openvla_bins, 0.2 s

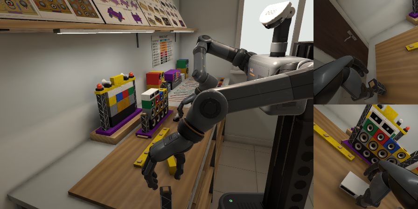R 178 64 1080, 5 94 34, -94 -7 33, 63, tips 17 7 124, 27 86 125, 6 86 125, -16 86 121. L 23 187 505, 5 94 34, 100 -7 5, 43, tips 17 -16 124, 26 -76 124, 6 -76 125, -15 -77 121. Base. Camera 508, -5 -94 -34

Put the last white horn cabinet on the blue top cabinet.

128 128 128 128 128 128 169 128 128 128 128 128 128 128 128 128 128 128 128 128 136 129 129 128 128 115 128 128 128 128 128 128 128 128 128 128 128 128 128 128 128
